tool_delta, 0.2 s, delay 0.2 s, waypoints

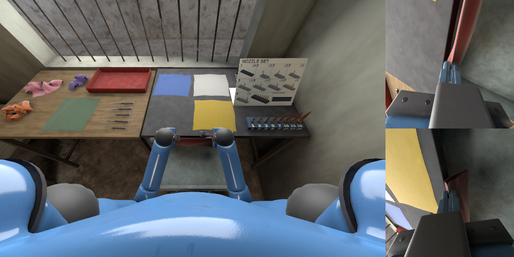R 126 659 348, -1 89 45, 0 45 -89, 3. L -110 658 347, 1 89 45, 0 45 -89, 3. Base. Head 0 58. Camera 1547, 0 85 53, 100 0 0

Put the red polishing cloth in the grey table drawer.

R500510512497500500499 L500512513499499500499 B500500500 E498500
